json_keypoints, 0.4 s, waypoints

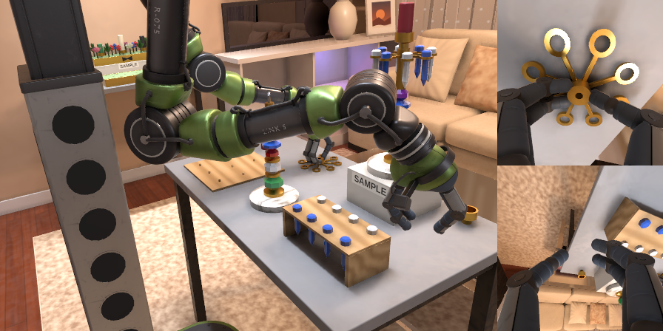R 339 -438 179, 31 14 -94, -42 91 0, 31, tips 0 -24 146, 12 24 147, -12 24 147. L 628 205 -1, 0 0 -100, 96 27 0, 19, tips 0 18 129, 12 -18 131, -12 -17 131. Base. Camera -164 -820 538, 42 82 -39, 88 -48 -7
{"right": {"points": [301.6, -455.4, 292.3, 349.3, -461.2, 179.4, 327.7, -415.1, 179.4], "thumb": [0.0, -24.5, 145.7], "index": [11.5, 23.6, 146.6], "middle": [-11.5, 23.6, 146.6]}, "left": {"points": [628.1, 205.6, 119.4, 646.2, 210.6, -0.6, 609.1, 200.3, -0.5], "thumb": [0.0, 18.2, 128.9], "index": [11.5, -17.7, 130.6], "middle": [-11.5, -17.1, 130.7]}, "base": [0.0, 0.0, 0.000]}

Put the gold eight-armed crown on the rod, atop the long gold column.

{"right": {"points": [301.1, -454.9, 292.7, 348.9, -460.7, 179.9, 327.4, -414.7, 179.8], "thumb": [0.0, -24.8, 145.8], "index": [11.5, 23.9, 146.5], "middle": [-11.5, 23.9, 146.5]}, "left": {"points": [619.7, 198.2, 200.5, 630.8, 201.2, 80.5, 607.6, 195.0, 80.6], "thumb": [0.0, 10.9, 125.2], "index": [11.5, -10.8, 127.7], "middle": [-11.5, -10.2, 127.7]}, "base": [0.3, 0.0, 0.000]}
